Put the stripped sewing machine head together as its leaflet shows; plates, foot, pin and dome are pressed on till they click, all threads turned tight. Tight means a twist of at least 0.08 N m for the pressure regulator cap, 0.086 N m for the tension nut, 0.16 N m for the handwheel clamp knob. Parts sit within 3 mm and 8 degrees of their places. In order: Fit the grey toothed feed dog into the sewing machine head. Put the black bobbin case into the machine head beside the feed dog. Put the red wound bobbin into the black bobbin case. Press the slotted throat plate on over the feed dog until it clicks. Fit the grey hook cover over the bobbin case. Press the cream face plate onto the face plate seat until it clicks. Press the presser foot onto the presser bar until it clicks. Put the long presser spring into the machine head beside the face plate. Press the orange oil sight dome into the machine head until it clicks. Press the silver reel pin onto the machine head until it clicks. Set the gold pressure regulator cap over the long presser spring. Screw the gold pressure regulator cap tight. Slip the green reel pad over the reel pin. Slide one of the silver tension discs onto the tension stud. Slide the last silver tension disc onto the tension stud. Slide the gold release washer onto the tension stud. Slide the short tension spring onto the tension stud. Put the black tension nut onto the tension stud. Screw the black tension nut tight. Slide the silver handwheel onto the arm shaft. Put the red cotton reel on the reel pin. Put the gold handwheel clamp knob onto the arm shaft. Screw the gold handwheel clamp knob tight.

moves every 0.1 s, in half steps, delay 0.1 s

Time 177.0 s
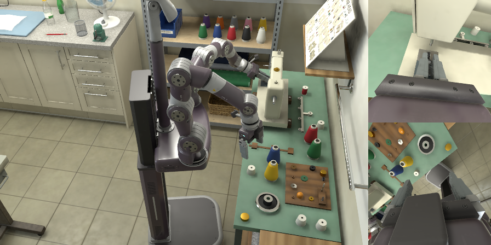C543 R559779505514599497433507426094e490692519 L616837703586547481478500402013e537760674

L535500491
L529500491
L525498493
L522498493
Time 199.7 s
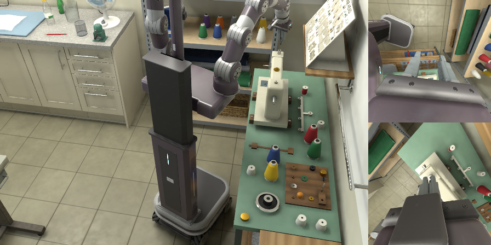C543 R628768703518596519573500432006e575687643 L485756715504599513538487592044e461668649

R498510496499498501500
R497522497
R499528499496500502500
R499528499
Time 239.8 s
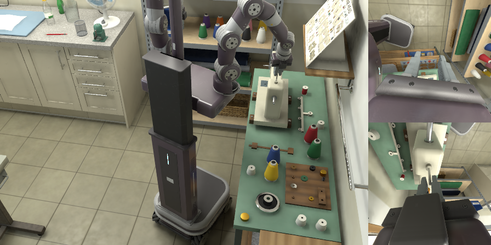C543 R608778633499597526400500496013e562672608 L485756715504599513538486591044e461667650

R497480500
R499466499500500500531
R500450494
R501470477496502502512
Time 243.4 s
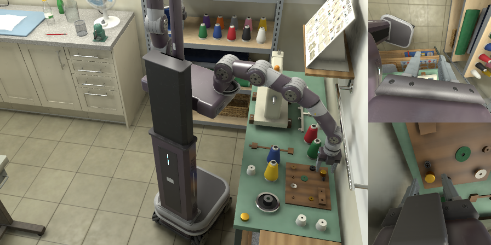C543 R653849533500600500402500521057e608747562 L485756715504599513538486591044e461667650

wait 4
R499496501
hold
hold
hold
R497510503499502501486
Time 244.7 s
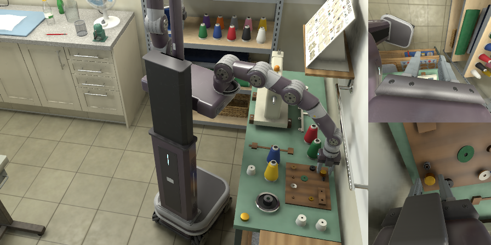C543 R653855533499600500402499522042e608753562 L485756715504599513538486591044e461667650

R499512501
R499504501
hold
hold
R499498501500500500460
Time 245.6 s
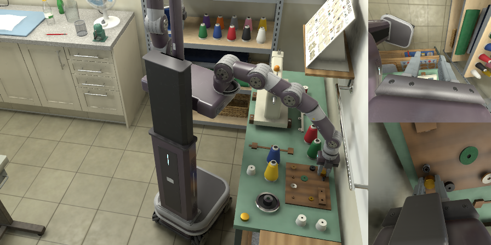C543 R653857533499600500402499522027e608755562 L485756715504599513538486591044e461667650

R499486501
R499478501
R499474501
R499476501
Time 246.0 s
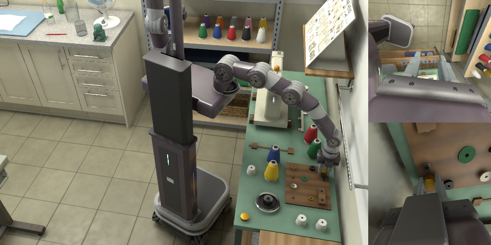C543 R653853533499600500402499522027e608751562 L485756715504599513538486591044e461667650

R499480501
R499488501
R499494501
hold
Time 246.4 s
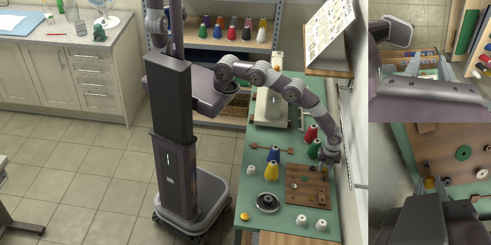C543 R653851533499600500402499522027e608749562 L485756715504599513538486591044e461667650

hold
R493494505500496500500
R486490509499490499500
R478486515499480499500
R472480523497472500500
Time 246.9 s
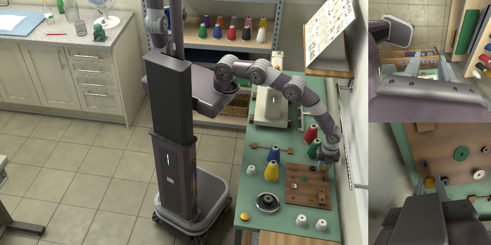C543 R651849535500600499401500514027e608743563 L485756715504599513538486591044e461667650

R468474527497468500500
R465472530497466500500
R464470532497466500500
R466468532499466501500
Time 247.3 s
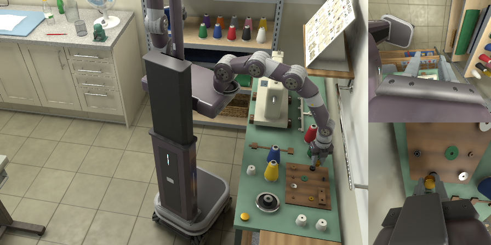C543 R645845541501600496400501492027e607734565 L485756715504599513538486591044e461667650

R469466532497464503500
R471464533497464500500
R471462533497464500500
R472460534499464501500
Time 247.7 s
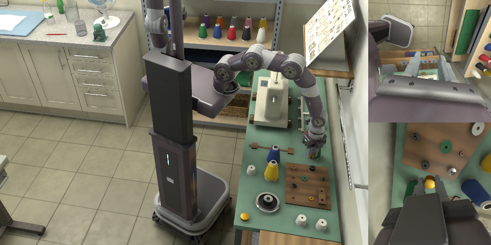C543 R638837548502600495406500465027e605722568 L485756715504599513538486591044e461667650

R475460534499466501500
R476460533499466501500
R476458533499464501500
R476458533499464501500
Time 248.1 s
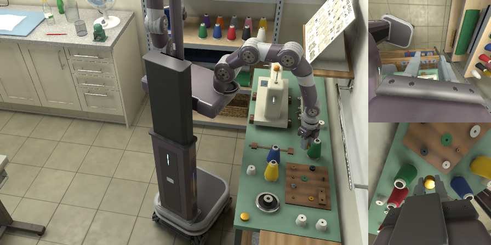C543 R632828556503600493421499438027e600709575 L485756715504599513538486591044e461667650

R478458534499464501500
R478458534497466503500
R481458534499466501500
R482458532499464501500
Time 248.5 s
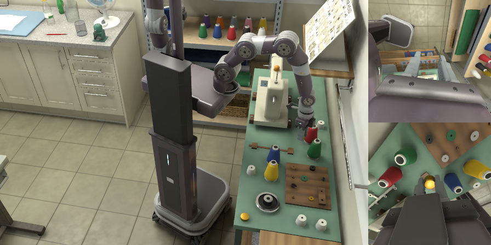C543 R628819563505600493441497420027e596699580 L485756715504599513538486591044e461667650

R482458532499464501500
R482456535499464501500
R484456534497466500500
R484458534497466500500
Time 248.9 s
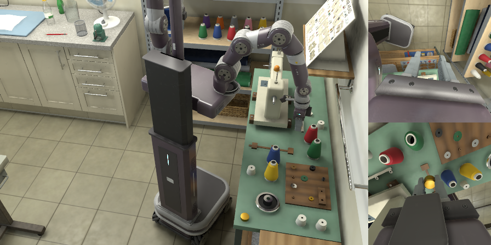C543 R624810570506599492465495407027e590691586 L485756715504599513538486591044e461667650

R485460532499464501500
R485460532499464501500
R485460532499464501500
R486460531500464500500
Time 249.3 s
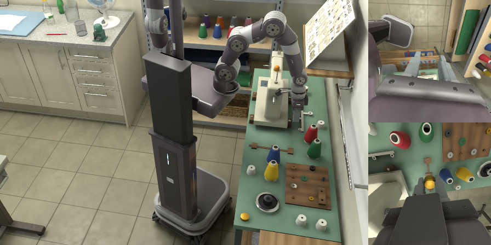C543 R621801577508599492491493401027e583684591 L485756715504599513538486591044e461667650

R488462532499466499500
R488464532497466500500
R488462532497464500500
R489464530500466500500
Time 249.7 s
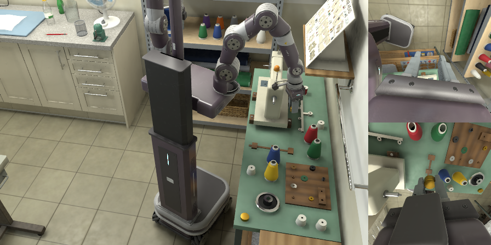C543 R619794583510599493515491401027e577679595 L485756715504599513538486591044e461667650

R492466530500466500500
R492466530497464500500
R492466530497464500500
R492468530500466500500
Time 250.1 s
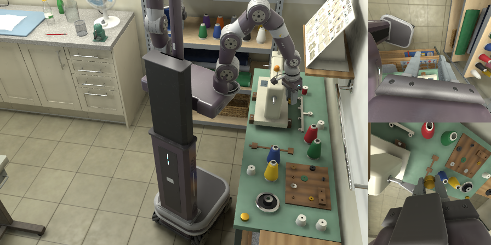C543 R617786590512599494544489411027e568674600 L485756715504599513538486591044e461667650

R495468530499464499500
R495468530499464499500
R496470529499466499500
R498470530499464499500
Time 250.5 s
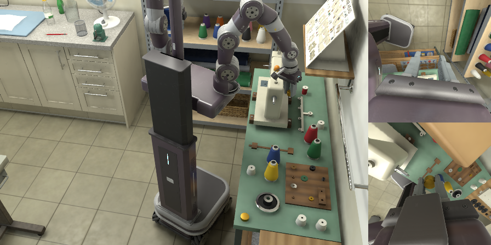C543 R616779597514599496566487426027e561671602 L485756715504599513538486591044e461667650

R499470531499464499500
R500472530497466500500
R502474528497464500500
R503474530499464499500
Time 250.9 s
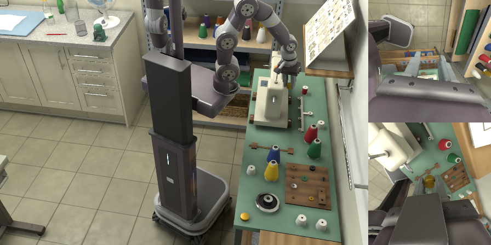C543 R617773603516599498583486447027e556669604 L485756715504599513538486591044e461667650

R503474530499464499500
R505474531499466499500
R505476531499466499500
R505478531499464499500
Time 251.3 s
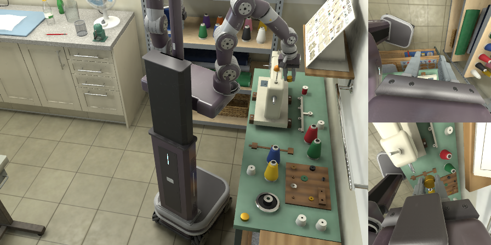C543 R618768609517599500593484467027e554668604 L485756715504599513538486591044e461667650

R506476529496464499500
R506476529496466499500
R508478531499466499500
R508478531499464499500
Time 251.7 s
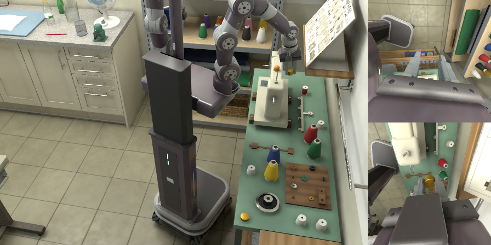C543 R619763617517598502598483498027e552668605 L485756715504599513538486591044e461667650

R509478529497464497500
R508478531497466497500
R508478531496466499500
R508478531496464499500
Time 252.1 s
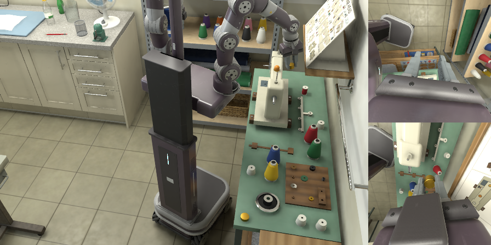C543 R621759622518598504596482521027e552668606 L485756715504599513538486591044e461667650

R509480532497464497500
R509480532497466497500
R507480528497468497500
R507482525499470499500
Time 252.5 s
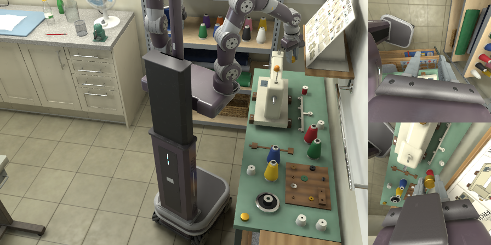C543 R623754629518598505587482547027e553668607 L485756715504599513538486591044e461667650

R506486521499478499500
R502490513499484499500
R502492507499490499500
R500496506500496500500
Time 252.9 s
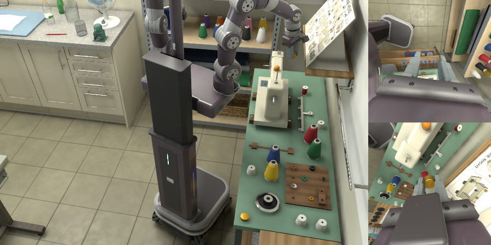C543 R625752633518598506578482560027e554668608 L485756715504599513538486591044e461667650

R499498501500498500500
hold
hold
hold
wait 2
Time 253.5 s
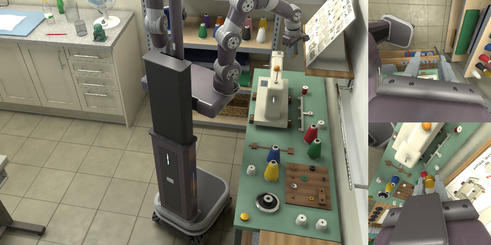C543 R625752634518598507577482561027e554668608 L485756715504599513538486591044e461667650

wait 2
B503501504
B510503515
B520506531
B530510547
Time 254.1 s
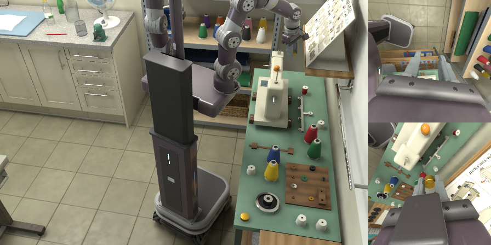C543 R625751639518598508575481563027e555668611 L482756716504599514535486593044e461667651

B537513558
B542515565
B542515567
B541515566
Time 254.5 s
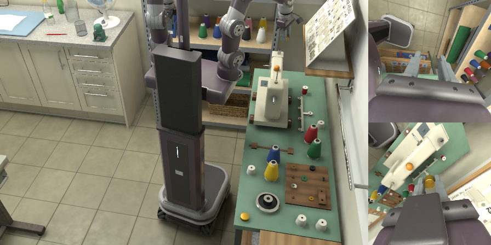C543 R622752687516598510560482578027e560668645 L467756734501599513515487598044e459667664

B537513560
B530510547
R498498493 B521507534
B511504518
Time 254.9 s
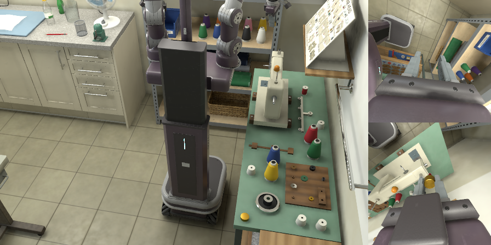C543 R614752720514598512548482586027e558668668 L453756742499599513501487599044e456667671

hold
hold
hold
hold
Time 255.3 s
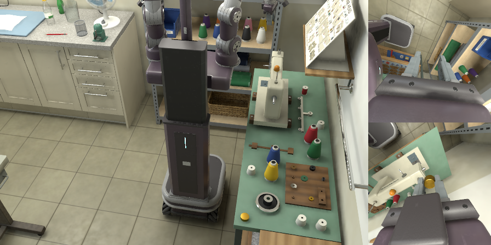C543 R613752720514598513547482586027e558668670 L453756741499599514500486599044e456667672

hold
hold
hold
hold
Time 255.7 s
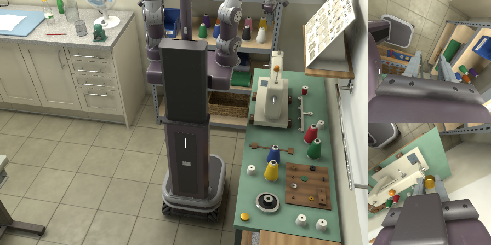C543 R613752721514598513547482586027e558668670 L453756742499599513500487599044e456667672

R501500496
R504506490499504501500
R510518482496508504500
R521536468493512507500
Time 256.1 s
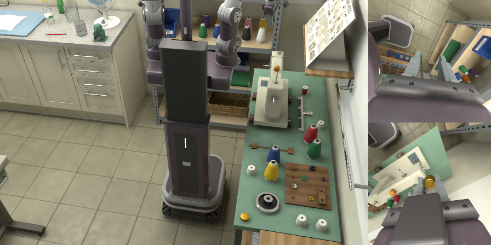C543 R614754719512599511550484585027e560668671 L453756742499599514500486599044e456667672

R530550451491518510500
R533558444489522512500
R533558444489520512500
R524544455491516510500
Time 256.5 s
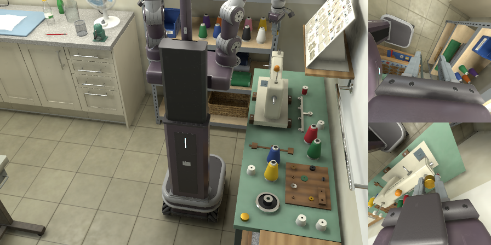C543 R621766708504600503563495578027e569671674 L453756742499599514500486599044e456667672

R515530468493512507500
R509518481497508503500
R505510488499504501500
hold
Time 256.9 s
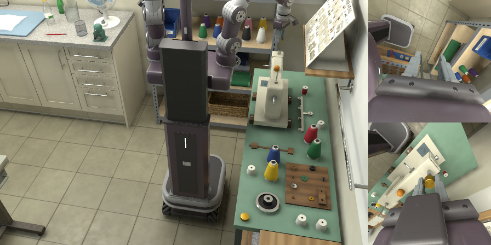C543 R624771703500600500568500574027e574673675 L453756742499599514500486599044e456667672

hold
hold
hold
R500508497
R502518494
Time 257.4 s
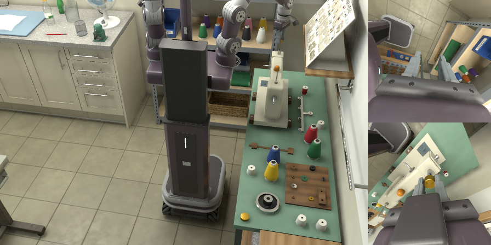C543 R624772702500600500568500574027e575673675 L453756742499599514500486599044e456667672

R504530493
R505538491
R505534494499500499500
R503524497
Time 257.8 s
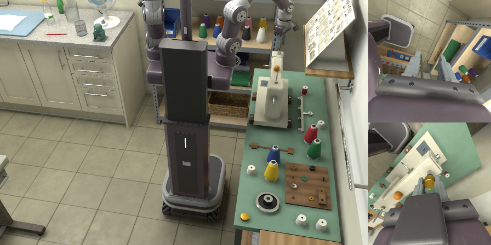C543 R625780701500600500568500574027e579676677 L453756742499599514500486599044e456667672

R499516499
R499510499
hold
hold
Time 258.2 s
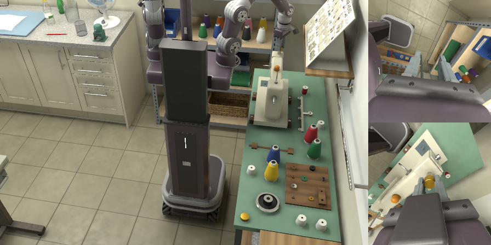C543 R626782701500600499568500574027e581677678 L453756742499599514500486599044e456667672

R497498500
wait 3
R500502500
R500506500
R499506499
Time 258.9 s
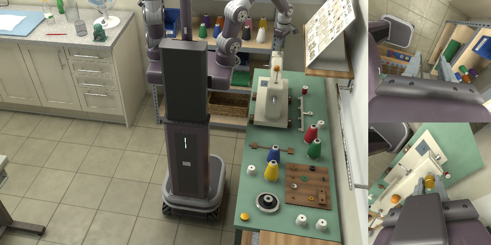C543 R626783701500600499568500574027e581677678 L453756742499599514500486599044e456667672

R499506499
hold
hold
hold
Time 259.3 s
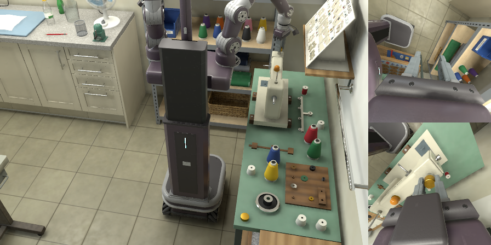C543 R625784701500600500568500574027e581678678 L453756742499599514500486599044e456667672

R500502500500544500500
R500502500500590500500
R500502500500606500500
R500502500500608500500
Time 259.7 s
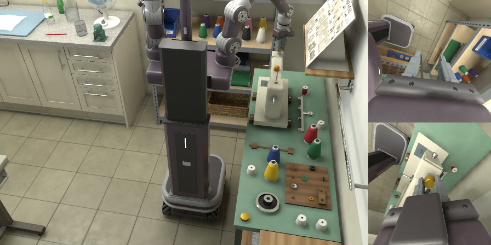C543 R625784701500600500596500530027e581678678 L453756742499599514500486599044e456667672

R500502500500608500500
R500502500500606500500
R500502500500608500500
R500502500500608500500
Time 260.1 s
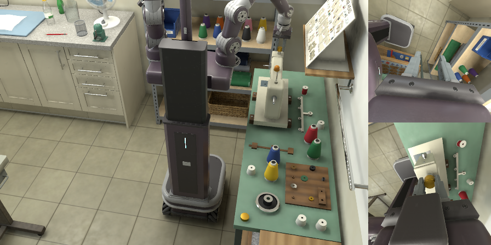C543 R625784701500600500592500461027e581678678 L453756742499599514500486599044e456667672

R500502500500608500500
R500502500500608500500
R500502500499608499500
R500502500499606499500
